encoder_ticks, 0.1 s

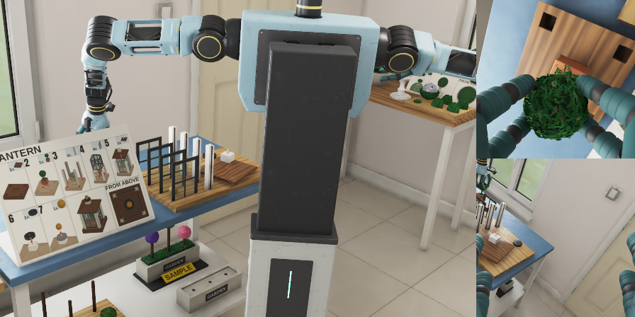R joints 27 79 -36 85 -14 70 147, 490 -312 447, 30 95 -12, 88 -22 43, 112, tips 19 -66 131, 19 66 131, -19 66 131, -19 -66 131. L joints 14 90 -56 78 -87 38 -124, 348 623 145, 17 12 -98, -39 -90 -18, 31, tips 19 23 130, 19 -24 130, -19 -25 131, -19 24 131. Torso joints 840. Base. Camera -1341 139 879, 91 1 -41, 3 -100 5
2358,2945,1638,3014,1893,2846,3723,112,19,-66,131,19,66,131,-19,66,131,-19,-66,131,2207,3067,1411,2940,1060,2478,635,31,19,23,130,19,-24,130,-19,-25,131,-19,24,131,840,0,0,2048

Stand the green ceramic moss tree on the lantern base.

2358,2945,1638,3014,1893,2846,3723,112,19,-66,131,19,66,131,-19,66,131,-19,-66,131,2206,3068,1411,2940,1057,2478,651,16,18,17,128,20,-12,127,-18,-13,127,-18,12,128,840,0,0,2048
